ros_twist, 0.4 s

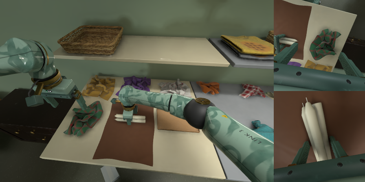R 457 81 835, 0 0 -100, 100 1 0, 54. L 361 297 1065, 1 0 -100, 1 100 0, 110. Base. Head 6 46. Camera 136 8 1406, 69 7 -72, 10 -100 0

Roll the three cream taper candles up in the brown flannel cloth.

right_twist: {linear: {x: 0.001, y: -0.002, z: 0.024}, angular: {x: 0.00, y: 0.00, z: 0.00}}
right_gripper: {position: 0.054}
left_twist: {linear: {x: 0.004, y: -0.004, z: -0.009}, angular: {x: 0.00, y: 0.00, z: 0.00}}
left_gripper: {position: 0.110}
cmd_vel: {linear: {x: 0.000, y: 0.000}, angular: {z: 0.000}}
head: {pan: 0.00, tilt: 0.00}
